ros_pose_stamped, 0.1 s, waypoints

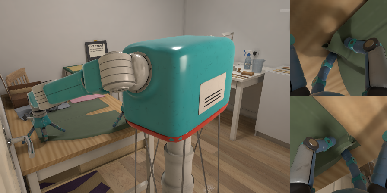R 387 -79 814, 1 0 -100, -98 22 -1, 17, tips 0 -16 124, 95 0 110, 0 15 123, -94 0 111. L 593 308 814, 1 0 -100, 97 -23 1, 21, tips 0 21 123, 95 0 110, 0 -13 123, -94 0 110. Base. Camera -422 668 1383, 63 -69 -35, -74 -67 -2
right_pose: {position: {x: 0.3874, y: -0.0793, z: 0.8141}, orientation: {x: -0.625, y: 0.781, z: -0.002, w: 0.006}}
right_gripper: {position: 0.0174}
right_thumb: {thumb_x: 0.0000, thumb_y: -0.0156, thumb_z: 0.1237}
right_index: {index_x: 0.0949, index_y: 0.0000, index_z: 0.1098}
right_middle: {middle_x: 0.0000, middle_y: 0.0152, middle_z: 0.1233}
right_ring: {ring_x: -0.0939, ring_y: 0.0000, ring_z: 0.1107}
left_pose: {position: {x: 0.5931, y: 0.3078, z: 0.8141}, orientation: {x: 0.785, y: 0.619, z: 0.001, w: 0.004}}
left_gripper: {position: 0.0209}
left_thumb: {thumb_x: 0.0000, thumb_y: 0.0213, thumb_z: 0.1231}
left_index: {index_x: 0.0951, index_y: 0.0000, index_z: 0.1096}
left_middle: {middle_x: 0.0000, middle_y: -0.0130, middle_z: 0.1233}
left_ring: {ring_x: -0.0943, ring_y: 0.0000, ring_z: 0.1103}
base: {forward: 0.0000, left: 0.0000, turn_left: 0.000}

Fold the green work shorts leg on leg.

right_pose: {position: {x: 0.3866, y: -0.0792, z: 0.8098}, orientation: {x: -0.621, y: 0.784, z: -0.001, w: 0.001}}
right_gripper: {position: 0.0127}
right_thumb: {thumb_x: 0.0000, thumb_y: -0.0162, thumb_z: 0.1236}
right_index: {index_x: 0.0966, index_y: 0.0000, index_z: 0.1081}
right_middle: {middle_x: 0.0000, middle_y: 0.0089, middle_z: 0.1234}
right_ring: {ring_x: -0.0967, ring_y: 0.0000, ring_z: 0.1080}
left_pose: {position: {x: 0.5925, y: 0.3090, z: 0.8097}, orientation: {x: 0.788, y: 0.615, z: -0.002, w: 0.000}}
left_gripper: {position: 0.0157}
left_thumb: {thumb_x: 0.0000, thumb_y: 0.0217, thumb_z: 0.1236}
left_index: {index_x: 0.0970, index_y: 0.0000, index_z: 0.1085}
left_middle: {middle_x: 0.0000, middle_y: -0.0068, middle_z: 0.1233}
left_ring: {ring_x: -0.0959, ring_y: 0.0000, ring_z: 0.1088}
base: {forward: -0.0004, left: 0.0000, turn_left: 0.001}
